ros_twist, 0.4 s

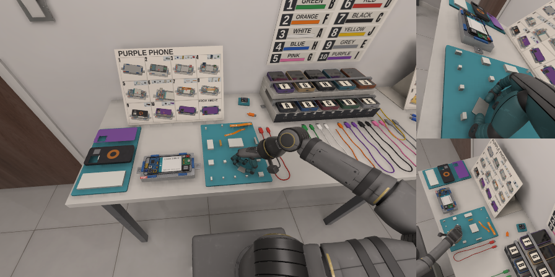R 357 2 4, -15 10 -98, 65 76 -2, 13, tips 14 21 91, 14 56 92, 6 36 59. Base. Head -5 48. Camera 18 151 556, 67 -6 -74, -9 -100 0

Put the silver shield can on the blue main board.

twist: {linear: {x: -0.001, y: 0.005, z: 0.016}, angular: {x: 0.00, y: 0.00, z: 0.00}}
gripper: {position: 0.009}
thumb: {thumb_x: 0.000, thumb_y: 0.000, thumb_z: 0.000}
index: {index_x: 0.000, index_y: 0.000, index_z: 0.000}
middle: {middle_x: 0.000, middle_y: 0.000, middle_z: 0.000}
cmd_vel: {linear: {x: 0.000, y: 0.000}, angular: {z: 0.000}}
head: {pan: 0.00, tilt: 0.00}
